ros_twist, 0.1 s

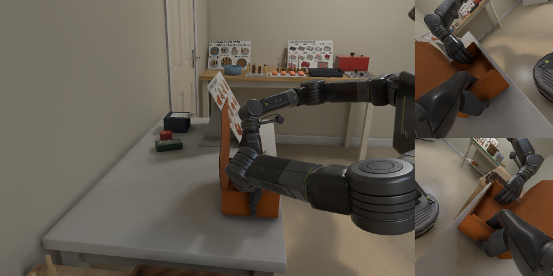R 499 -134 828, -1 7 -100, -8 99 7, 4, tips 16 31 124, 22 50 125, 3 49 126, -13 49 122, -27 49 110. L 500 91 826, -1 -7 -100, 6 100 -7, 4, tips 16 -38 123, 21 -57 125, 4 -57 124, -12 -57 121, -28 -58 109. Base. Camera 500 881 1330, 15 -93 -35, -99 -15 -1

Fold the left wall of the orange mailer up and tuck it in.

right_twist: {linear: {x: 0.133, y: 0.008, z: 0.001}, angular: {x: 0.00, y: 0.00, z: 0.00}}
right_gripper: {position: 0.000}
right_thumb: {thumb_x: 0.000, thumb_y: 0.000, thumb_z: 0.000}
right_index: {index_x: 0.000, index_y: 0.000, index_z: 0.000}
right_middle: {middle_x: 0.000, middle_y: 0.000, middle_z: 0.000}
right_ring: {ring_x: 0.000, ring_y: 0.000, ring_z: 0.000}
right_little: {little_x: 0.000, little_y: 0.000, little_z: 0.000}
left_twist: {linear: {x: 0.136, y: 0.001, z: -0.001}, angular: {x: 0.06, y: -0.04, z: -0.11}}
left_gripper: {position: 0.000}
left_thumb: {thumb_x: 0.000, thumb_y: 0.000, thumb_z: 0.000}
left_index: {index_x: 0.000, index_y: 0.000, index_z: 0.000}
left_middle: {middle_x: 0.000, middle_y: 0.000, middle_z: 0.000}
left_ring: {ring_x: 0.000, ring_y: 0.000, ring_z: 0.000}
left_little: {little_x: 0.000, little_y: 0.000, little_z: 0.000}
cmd_vel: {linear: {x: 0.000, y: 0.000}, angular: {z: 0.00}}
